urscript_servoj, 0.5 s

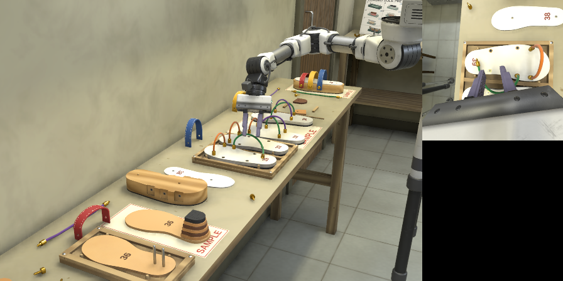R joints 33 88 -96 114 -80 56 -27, 620 299 96, -13 51 -85, 97 24 0, 32. Torso joints 675. Base. Camera 74 1677 659, 42 -83 -37, -89 -45 0
servoj([0.5700, 1.5403, -1.6835, 1.9896, -1.3962, 0.9730, -0.4731])
rq_move(180)
set_torso([0.675])
set_base([0.000, 0.000, 0.0000])

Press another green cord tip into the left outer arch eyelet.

servoj([0.6710, 1.2647, -1.6851, 1.9656, -1.2287, 0.9593, -0.9309])
